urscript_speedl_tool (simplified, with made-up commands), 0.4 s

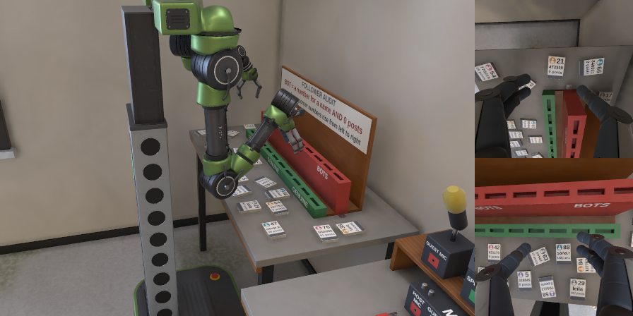R 217 613 1429, 34 92 20, 37 6 -92, 72, tips 0 -45 146, 12 44 147, -12 44 147. L 71 635 2144, 0 100 0, 99 0 16, 72, tips 0 45 146, 12 -44 147, -12 -44 147. Base. Camera 824, 1 43 90, 100 -1 0

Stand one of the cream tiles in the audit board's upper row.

right: speedl(in_tool([-0.030, 0.005, 0.070, 0.00, 0.00, 0.00]), a=5)
right: rq_move(109)
right: set_thumb([0.000, 0.000, 0.000])
right: set_index([0.000, 0.000, 0.000])
right: set_middle([0.000, 0.000, 0.000])
left: speedl(in_tool([0.000, 0.000, 0.076, 0.00, 0.00, 0.00]), a=5)
left: rq_move(109)
left: set_thumb([0.000, 0.000, 0.000])
left: set_index([0.000, 0.000, 0.000])
left: set_middle([0.000, 0.000, 0.000])
set_base([0.000, 0.000, 0.000])
